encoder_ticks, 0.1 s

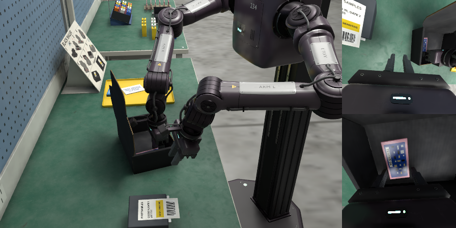R joints 79 -7 -116 56 -63 4 -24, 496 53 19, 0 0 -100, 1 -100 0, 67. L joints 55 66 -64 102 -64 -4 -63, 506 251 141, 23 -34 -91, -8 -94 33, 22. Torso joints 795. Base. Camera 792 1042 806, -28 -81 -52, -94 34 -1
2944,1968,731,2682,1327,2092,1775,67,2671,2793,1323,3206,1319,1997,1327,22,795,0,0,2048

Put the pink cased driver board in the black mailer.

2945,1972,732,2689,1327,2090,1776,67,2671,2794,1323,3206,1319,1997,1327,22,795,0,0,2048
